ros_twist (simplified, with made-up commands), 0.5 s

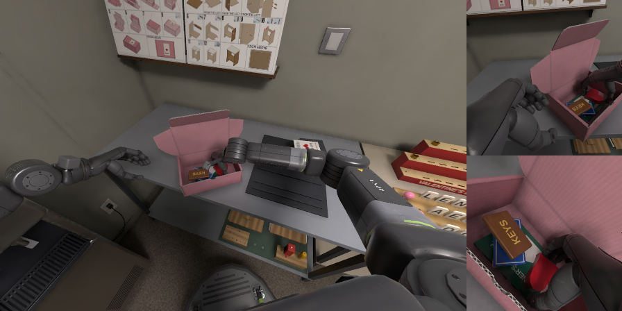R 524 -52 832, -1 0 -100, 93 36 -1, 72, tips 15 3 124, 21 90 126, 4 90 126, -12 91 121, -28 93 108. L 466 208 971, 0 -59 -80, -96 24 -17, 41, tips 15 -19 124, 21 -75 125, 4 -75 125, -13 -75 121, -28 -77 109. Base. Head -12 44. Camera 93 -15 1381, 67 -15 -73, -21 -98 1

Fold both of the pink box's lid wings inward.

right_twist: {linear: {x: -0.016, y: -0.011, z: 0.164}, angular: {x: 0.28, y: 0.01, z: -0.15}}
right_gripper: {position: 0.072}
right_thumb: {thumb_x: 0.000, thumb_y: 0.000, thumb_z: 0.000}
right_index: {index_x: 0.000, index_y: 0.000, index_z: 0.000}
right_middle: {middle_x: 0.000, middle_y: 0.000, middle_z: 0.000}
right_ring: {ring_x: 0.000, ring_y: 0.000, ring_z: 0.000}
right_little: {little_x: 0.000, little_y: 0.000, little_z: 0.000}
left_twist: {linear: {x: 0.000, y: 0.000, z: 0.000}, angular: {x: 0.00, y: 0.00, z: 0.00}}
left_gripper: {position: 0.041}
left_thumb: {thumb_x: 0.000, thumb_y: 0.000, thumb_z: 0.000}
left_index: {index_x: 0.000, index_y: 0.000, index_z: 0.000}
left_middle: {middle_x: 0.000, middle_y: 0.000, middle_z: 0.000}
left_ring: {ring_x: 0.000, ring_y: 0.000, ring_z: 0.000}
left_little: {little_x: 0.000, little_y: 0.000, little_z: 0.000}
cmd_vel: {linear: {x: 0.000, y: 0.000}, angular: {z: 0.000}}
head: {pan: 0.00, tilt: 0.00}
